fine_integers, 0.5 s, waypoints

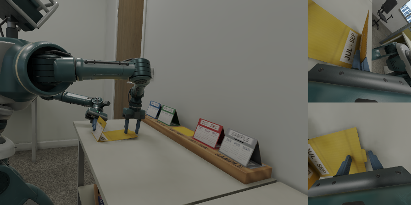R 502 -204 18, -8 5 -100, 89 -44 -9, 50. L 361 -87 31, -57 -66 -49, -82 41 40, 1. Base. Camera -307 -921 340, 80 58 -15, 59 -80 7
50212,-20449,1765,-26007,-16106,616,5028,36063,-8689,3068,12915,-16393,2322,66,0,0,0

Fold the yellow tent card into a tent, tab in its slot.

48300,-19506,1531,-26620,-16438,-95,5028,36075,-8680,3101,12922,-16395,2312,0,6,14,1
